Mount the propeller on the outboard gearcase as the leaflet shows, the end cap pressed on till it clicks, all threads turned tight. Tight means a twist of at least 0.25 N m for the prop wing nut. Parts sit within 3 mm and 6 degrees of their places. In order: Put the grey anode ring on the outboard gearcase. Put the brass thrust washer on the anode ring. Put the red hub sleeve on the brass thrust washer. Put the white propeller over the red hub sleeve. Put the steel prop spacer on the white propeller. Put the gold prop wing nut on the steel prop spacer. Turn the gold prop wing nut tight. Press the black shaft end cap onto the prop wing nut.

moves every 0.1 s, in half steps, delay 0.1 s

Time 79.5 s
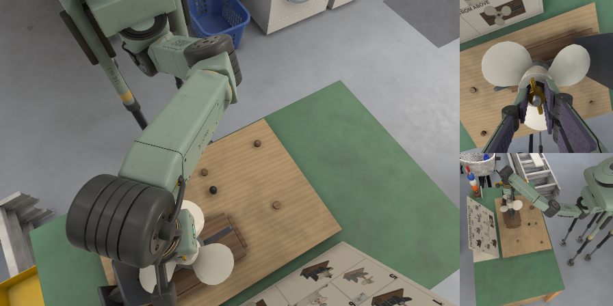C565 R477621261500600500402500483020e491599341

hold
R500500500500524500500
R500500500500566500500
R500500500500596500500
R500500500500606500500
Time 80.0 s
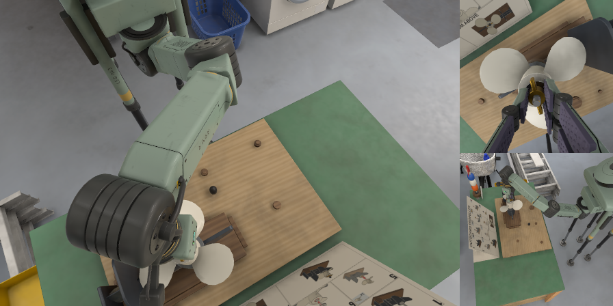C565 R477621261500600500401500512019e491600341

R500500500500610500500
R500500500500610500500e501502497
R500500500500608500500
R500500500500610500500e498496501
R500500500500588500500
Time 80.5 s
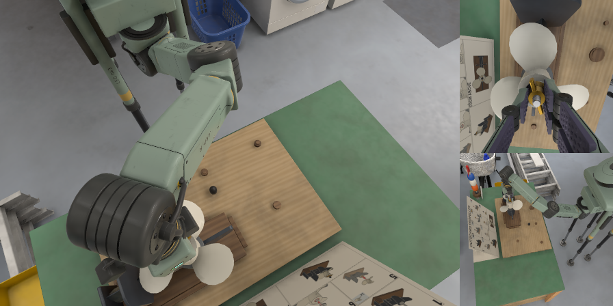C565 R477621261500600500461500592020e492601340

R500500500500548500500
hold
hold
hold
R500500500500498500520
R500498500500492500500
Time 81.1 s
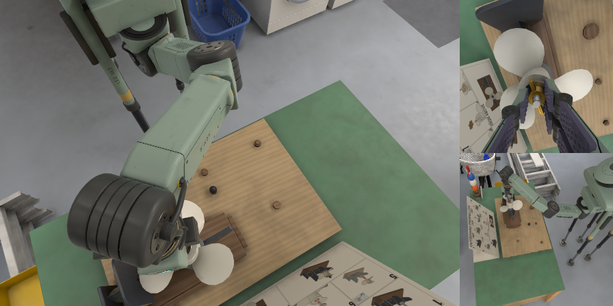C565 R477621261500600500480500598020e491601340

hold
R500494500
R501480502493500499500
R501466502484500499500
R500458504479500499500
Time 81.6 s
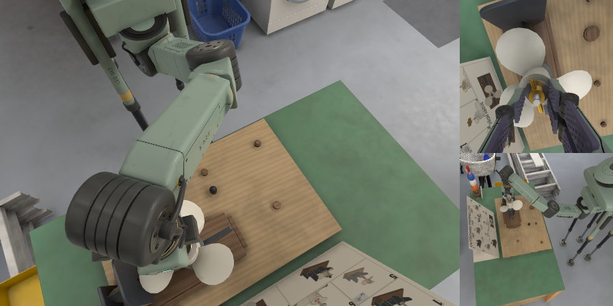C565 R477619261500600497477503597039e492600342

R499460503482500500500
R500476500489500501500
R500490500
hold
hold
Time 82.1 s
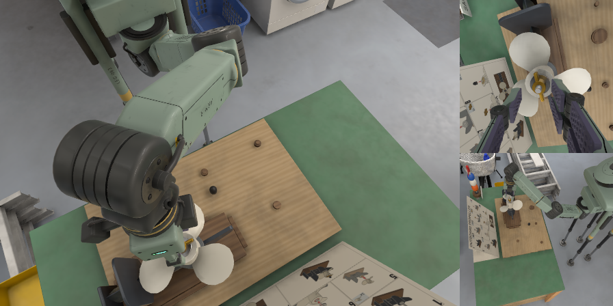C565 R477612261500599486476514596040e494597346

R500498518497488499500
R501494540493472499500
R502490569488454499500
R500490588485440501500e555484593
R502498591483434502500e559504587
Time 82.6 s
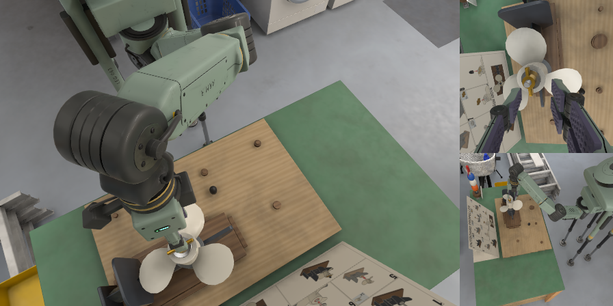C565 R477611269504598482460518590040e500595354

R504508586479432504500e554512582
R507524575479432507500e546514580
R508536568479432507500e546528566
R510550558478434509500e542534559
R512564545474436511500e536530560
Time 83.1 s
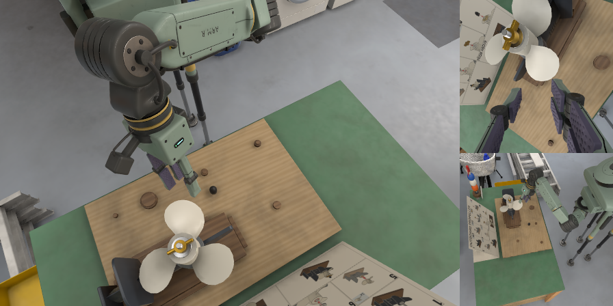C565 R478616291517593468415530543040e515600378

R515580537472436512500
R516588530471436513500
R517596525470438516500e532550544
R518600522468440517500e537570528
R518598522467442519500e531566529
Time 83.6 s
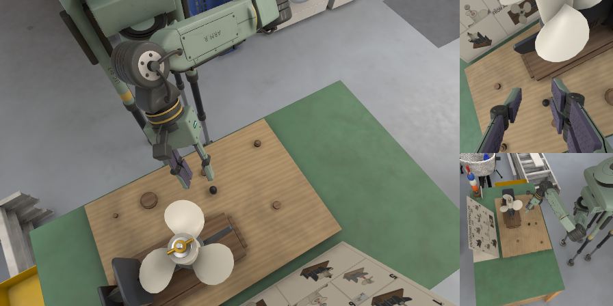C565 R481635299527586458404525489040e521606391

R516594521467444519500e521546536
R513590520471452517500e517542532
R509578513478466514500
R506560508486480507500
R503540505
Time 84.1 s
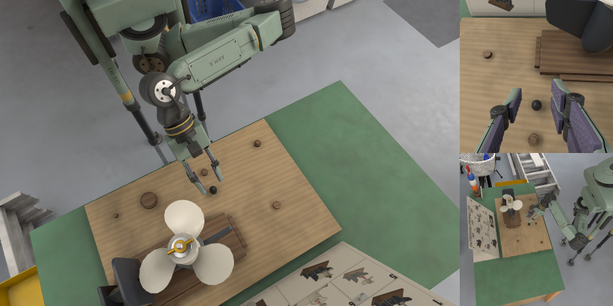C565 R485660304536578449418501443040e527621398

R499520503
hold
hold
R499514498
R501530497
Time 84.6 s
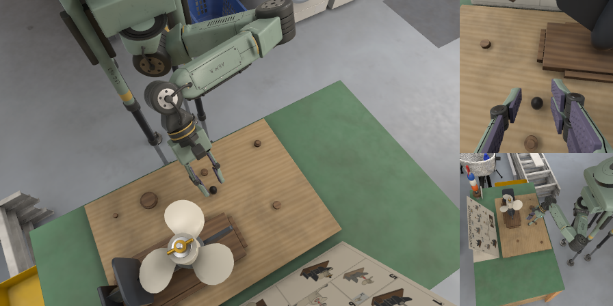C565 R485665304537577449418500442040e528622398

R501540497
R499536498
R498526501
R500514500
R500506500501500502500
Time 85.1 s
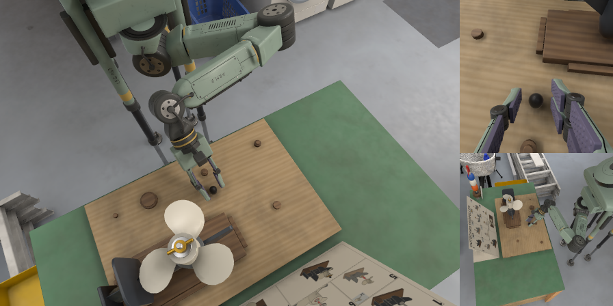C565 R485672304537578449418500442040e528625397

hold
R500500500
R500500500500500500460
hold
R500500500
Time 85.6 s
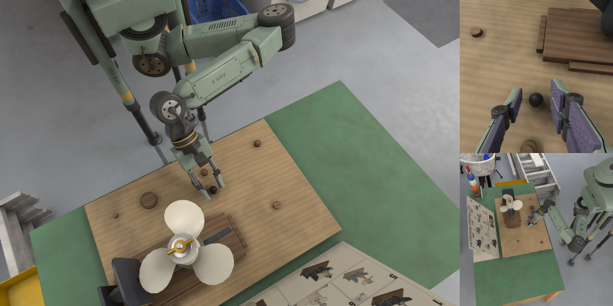C565 R485673303536578449418500442032e528626397

hold
hold
hold
hold
hold
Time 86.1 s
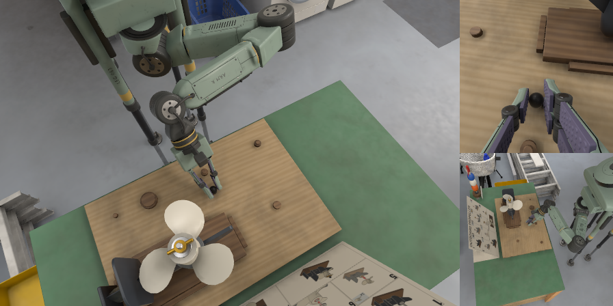C565 R485673303536578449418500442020e528626397

hold
hold
R500486500
R500468500
R496440497500502500500
R492416493500504500500
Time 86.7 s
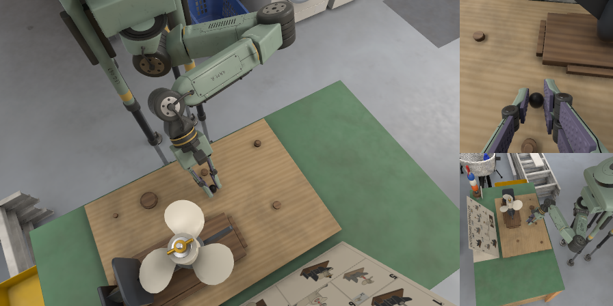C565 R485667303536578449418500443020e528623398

R486398487500504500500
R482392482500504500500
R480388479500506500500
R479390477500506500500
R481390467500506500500
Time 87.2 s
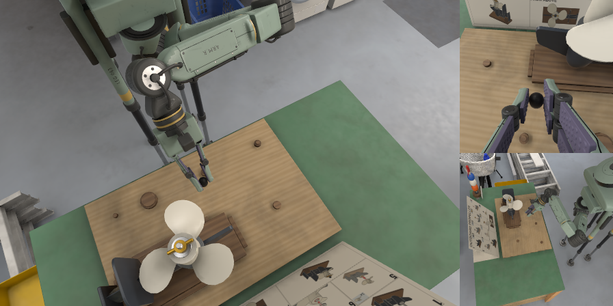C565 R481642300533578447416500446020e524614394

R481396456500508500500
R485406440499508498500e472462442
R488418425499506498500e475484416
R492434407499506498500e472492406
R494450397500506500500e466488416
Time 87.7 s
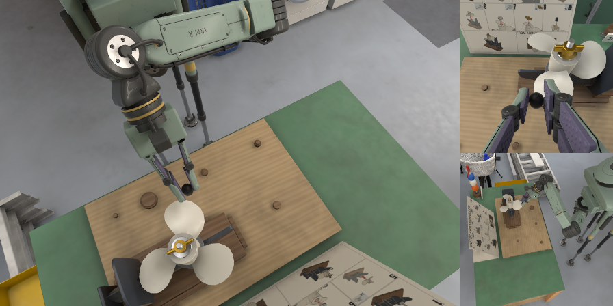C565 R477617285530579446413500451020e518604381

R497460398497506499500e467498418
R498466404497506499500e468512417
R500482426e477514438
R500494453
R501498479
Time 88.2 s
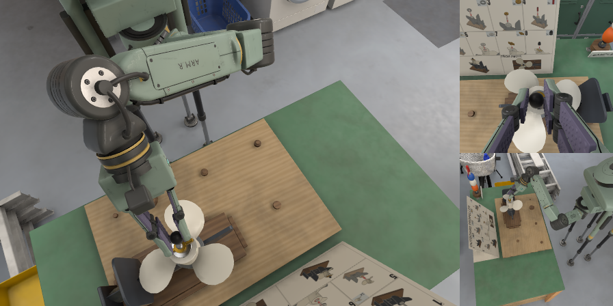C565 R476609262528579445411500455020e509603359

R501502493497500499500
hold
R500502500
hold
R500504500
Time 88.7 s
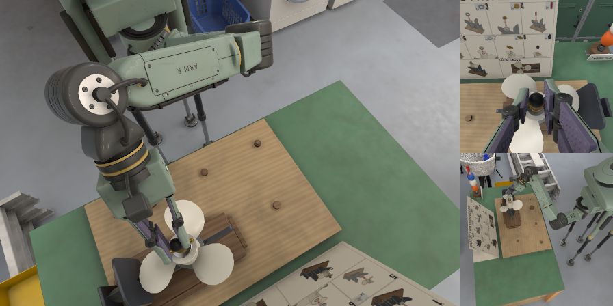C565 R476609261528578444411500455020e509604358

R500508500
R500512500
R501512502
R501512502
R500512500
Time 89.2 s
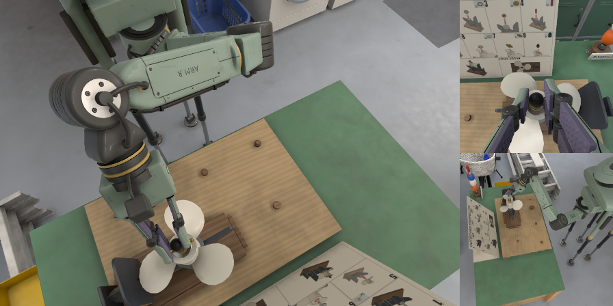C565 R476612262528578444411500455020e510605359

R500514500
R500514500
hold
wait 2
R500508500
R500512500
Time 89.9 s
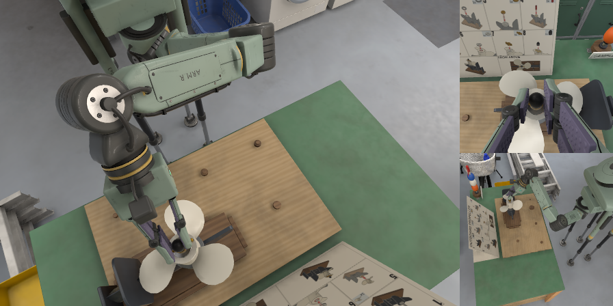C565 R476614262528578444411500455020e510606359

R500514500
R500516500
R500516500
hold
R499510498
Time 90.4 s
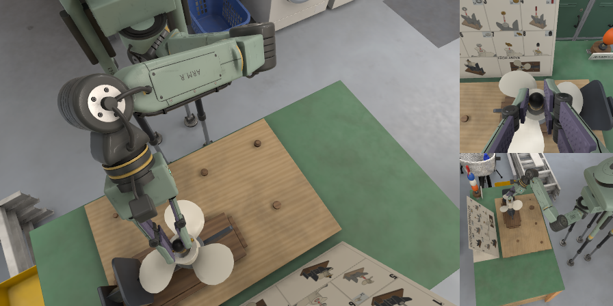C565 R476614262529577443411500455020e511606359

R499504498
R500498500
R500492500
hold
hold
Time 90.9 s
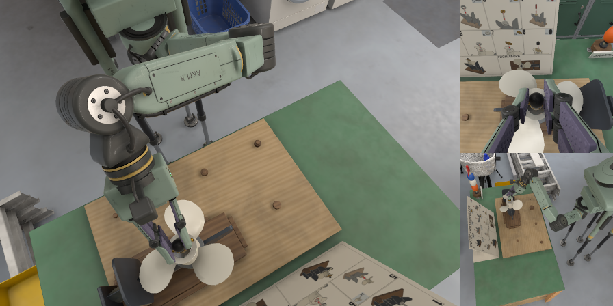C565 R476614262528579445411500455020e510606359

R500496500
R500498500497502499524
R500500500
hold
hold
hold
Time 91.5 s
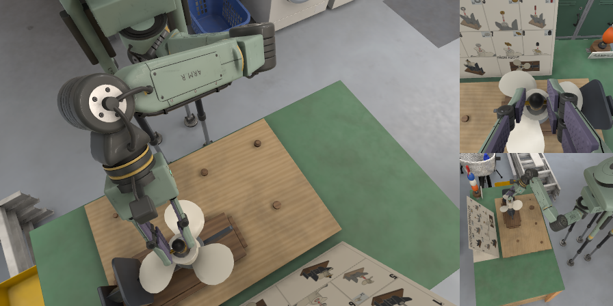C565 R476614262528578444410500456032e511606359

hold
hold
R497492506
R492484515
R486472530
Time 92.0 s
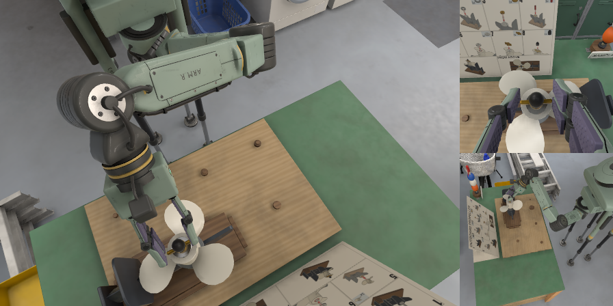C565 R476613262528578444410500456044e511606359

R481466541
R470464560
R464466575
R460470579e499482523
R464476570
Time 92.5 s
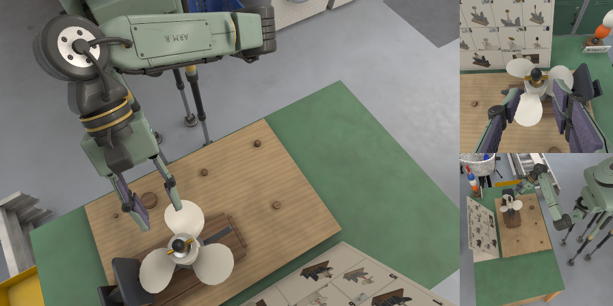C565 R469605276528578443410500456044e510601365

R473484552
R485490532
R494496514
hold
hold
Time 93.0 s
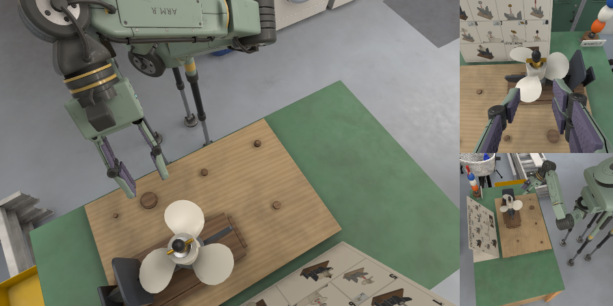C565 R464602286528578443410500456044e510598368

hold
hold
hold
hold
hold
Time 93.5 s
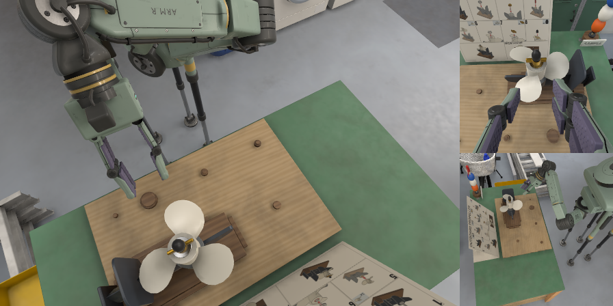C565 R464602286528578444410500456044e510598368

hold
hold
hold
hold
hold
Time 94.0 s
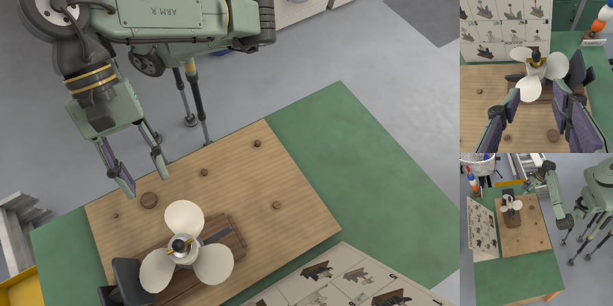C565 R464602286528578444410500456044e510598368

done
